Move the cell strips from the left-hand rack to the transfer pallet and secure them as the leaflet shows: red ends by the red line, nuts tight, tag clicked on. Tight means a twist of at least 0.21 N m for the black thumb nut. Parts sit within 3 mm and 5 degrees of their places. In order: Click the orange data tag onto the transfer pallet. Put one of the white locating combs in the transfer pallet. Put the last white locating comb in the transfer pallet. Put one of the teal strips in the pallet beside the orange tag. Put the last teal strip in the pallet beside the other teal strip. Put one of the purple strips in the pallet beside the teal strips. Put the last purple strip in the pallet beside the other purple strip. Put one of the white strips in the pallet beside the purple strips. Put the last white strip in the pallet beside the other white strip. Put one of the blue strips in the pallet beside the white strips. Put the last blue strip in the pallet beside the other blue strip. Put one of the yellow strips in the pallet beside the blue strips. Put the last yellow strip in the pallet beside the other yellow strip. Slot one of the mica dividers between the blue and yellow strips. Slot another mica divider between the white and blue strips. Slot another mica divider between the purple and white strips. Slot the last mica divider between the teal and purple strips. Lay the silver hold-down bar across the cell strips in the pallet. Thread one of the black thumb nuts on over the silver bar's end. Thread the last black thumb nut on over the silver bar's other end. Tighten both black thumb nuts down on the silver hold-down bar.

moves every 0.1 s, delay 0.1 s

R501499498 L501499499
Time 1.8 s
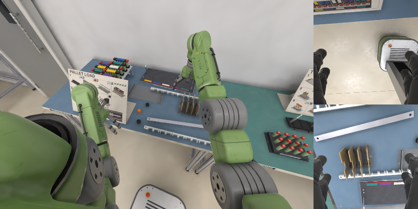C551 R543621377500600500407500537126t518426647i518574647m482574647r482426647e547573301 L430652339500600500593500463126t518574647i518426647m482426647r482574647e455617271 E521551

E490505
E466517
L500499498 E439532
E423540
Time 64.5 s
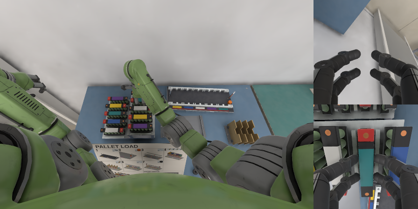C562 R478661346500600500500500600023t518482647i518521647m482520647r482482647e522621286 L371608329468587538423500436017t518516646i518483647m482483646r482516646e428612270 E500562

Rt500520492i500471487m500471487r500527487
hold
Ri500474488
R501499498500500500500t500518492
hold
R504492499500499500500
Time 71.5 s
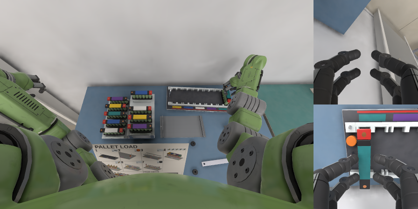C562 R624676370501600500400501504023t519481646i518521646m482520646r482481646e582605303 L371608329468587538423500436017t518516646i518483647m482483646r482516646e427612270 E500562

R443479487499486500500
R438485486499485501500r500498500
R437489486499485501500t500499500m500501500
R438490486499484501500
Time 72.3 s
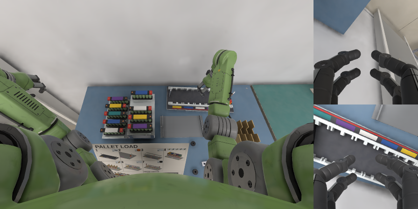C562 R573660360501600502407502462032t519476646i518524646m482524646r482475647e557613285 L371608329468587538423500436017t518516646i518483647m482483646r482516646e427612270 E500562

R437491486499484501500
R438492486499484501500
R438494486499484501500
R437494486499485501500
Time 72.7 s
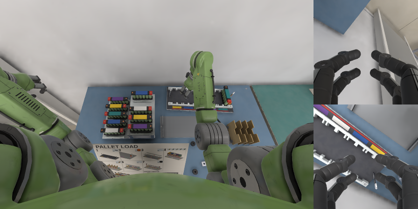C562 R546657355501600501419502441032t519476646i518524646m482524646r482475647e548613279 L371609329468587538423500436017t518516646i518483647m482483646r482516646e427613270 E500562

R437494486499485501500
R437495486500484501500
R438495486500484501500
R438496486500485501500
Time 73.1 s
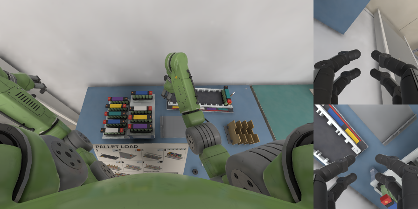C562 R518655349501600501435501424032t519476646i518524646m482524646r482475647e540612277 L371609329468587538423500436017t518516646i518483647m482483646r482516646e427613270 E500562

R438497486500485501500
R438497486500484501500
R438497486499484501500
R438498486500484501500
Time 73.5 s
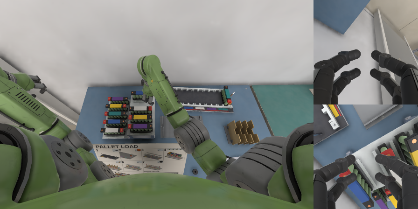C562 R491654344501600501454501411032t519476646i518524646m482524646r482475647e529610280 L371609329468587538423500436017t518516646i518483647m482483646r482516646e428613270 E500562

R438499486500484502500
R438499485500485502500
R438499486501485501500
R439501486501485501500e462485506
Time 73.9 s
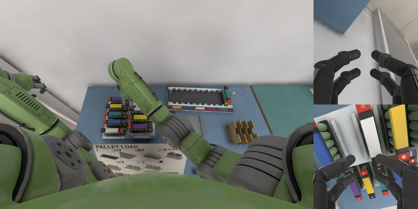C562 R463653338501600500476500403032t519476646i518524646m482524646r482475647e515607283 L371609329468587538423500436017t518516646i518483647m482483646r482516646e428613270 E500562

R442507486500485502500e463484505
R452517489500488502500
R471530493501493502500
R487537496501496502500
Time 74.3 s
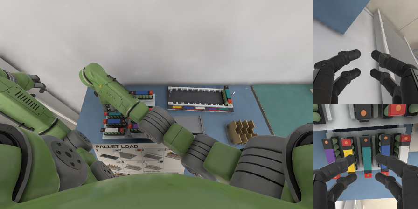C562 R439657333501600500497500400032t519476646i518524646m482524646r482475647e499600286 L372608329468587538423500436017t518516646i518483647m482483646r482516646e428612270 E500562

R497534498
R501523499
R502512499
hold
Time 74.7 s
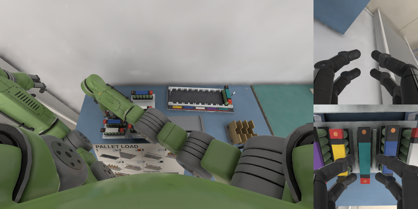C562 R435671332501600500501500400032t519476646i518524646m482524646r482475647e497603286 L372608329468587538423500436017t518516646i518483647m482483646r482516646e428612270 E500562

hold
hold
hold
R502499500
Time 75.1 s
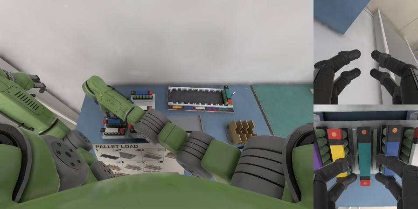C562 R435671333500600501501501400032t519476646i518524646m482524646r482475647e497604286 L372608329468587538423500436017t518516646i518483647m482483646r482516646e428612270 E500562

R503499500
hold
hold
hold
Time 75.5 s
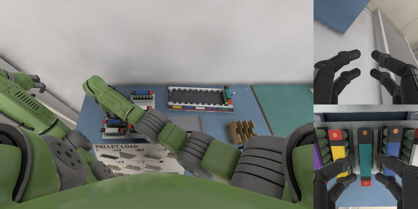C562 R435671333500600501501501400032t519476646i518524646m482524646r482475647e498604286 L372608329468587538423500436017t518516646i518483647m482483646r482516646e428612270 E500562

R501507499
R501514499t500502500i500498500m500497500r500503500
R501515499500501500500t500504500i500496500m500495500r500505500
R501512500i500496500r500505500
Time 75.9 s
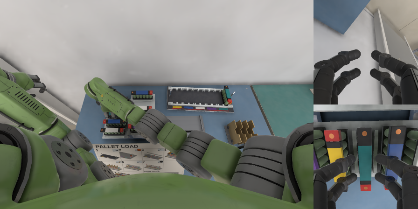C562 R435676333500600500501500400030t519477646i518523646m482523646r482477647e497605286 L372608329468587538423500436017t518516646i518483647m482483646r482516646e428612270 E500562

R501508499t500504500i500496500m500495500r500505500
Rt500504500i500496500m500495500r500505500
Rt500504500i500496500m500495500r500505500
Rt499500500i500499500m500498499r500502499
Rt500507497i500489496m500488495r500512495
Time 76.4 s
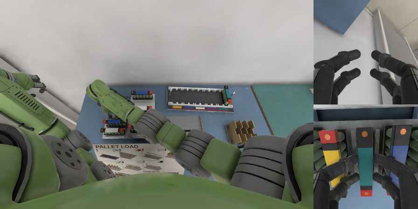C562 R435679333500600500500500400021t519481647i518519647m482519647r482481647e497606287 L372608329468587538423500436017t518516646i518483647m482483646r482516646e428612270 E500562

Rt500514494i500479491m500478490r500522490
Rt500519492i500473487m500472487r500528486
Rm500473487
Ri500475488r500527487
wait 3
R501497499
hold
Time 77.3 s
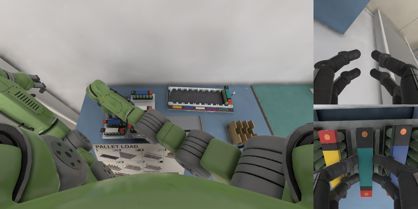C562 R435679333500600500500500400018t518483646i518517646m482517646r482483646e497606287 L372608329468587538423500436017t518516646i518483647m482483646r482516646e428612270 E500562

hold
hold
R502482499
R502466499
R501452498
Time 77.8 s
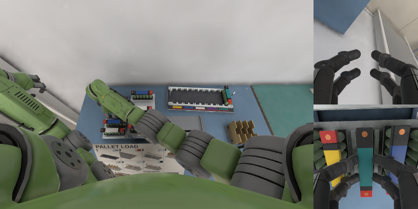C562 R435676333500600501500501400018t518483646i518517646m482517646r482483646e498605286 L372608329468587538423500436017t518516646i518483647m482483646r482516646e428612270 E500562

R501442498
R501435499
R504436499499499499500
R516443502499496499500
